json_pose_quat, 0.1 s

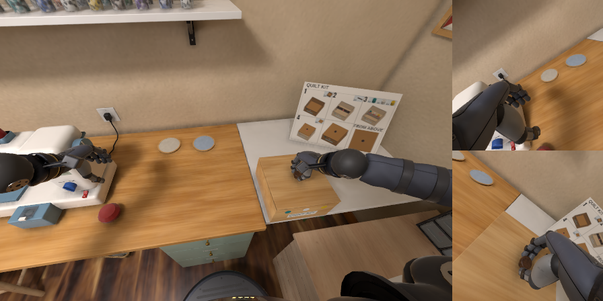R 440 -320 139, 0 3 -100, 100 -2 0, 19, tips 15 30 124, 24 64 125, 6 64 125, -10 43 56, -22 42 51. L 488 324 226, 13 -14 -98, -99 1 -14, 54, tips 15 -12 125, 21 -81 125, 4 -81 125, -13 -82 122, -28 -84 109. Base. Head -8 48. Camera 128 -10 657, 66 -9 -74, -14 -99 0
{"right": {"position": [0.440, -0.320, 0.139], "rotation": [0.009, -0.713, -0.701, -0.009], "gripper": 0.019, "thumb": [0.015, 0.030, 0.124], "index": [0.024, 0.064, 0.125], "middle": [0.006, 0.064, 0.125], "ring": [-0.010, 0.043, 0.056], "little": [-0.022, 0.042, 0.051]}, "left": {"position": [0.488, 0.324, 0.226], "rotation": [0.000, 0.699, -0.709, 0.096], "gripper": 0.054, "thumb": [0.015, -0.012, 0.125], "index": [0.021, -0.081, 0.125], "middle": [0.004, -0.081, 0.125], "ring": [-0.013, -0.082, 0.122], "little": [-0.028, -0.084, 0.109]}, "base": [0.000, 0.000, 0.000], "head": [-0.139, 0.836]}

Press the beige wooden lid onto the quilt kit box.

{"right": {"position": [0.439, -0.320, 0.134], "rotation": [-0.001, -0.713, -0.701, -0.011], "gripper": 0.004, "thumb": [0.017, 0.058, 0.112], "index": [0.021, 0.049, 0.120], "middle": [0.005, 0.048, 0.118], "ring": [-0.010, 0.043, 0.055], "little": [-0.021, 0.042, 0.051]}, "left": {"thumb": [0.015, -0.012, 0.124], "index": [0.021, -0.082, 0.125], "middle": [0.004, -0.082, 0.125]}}
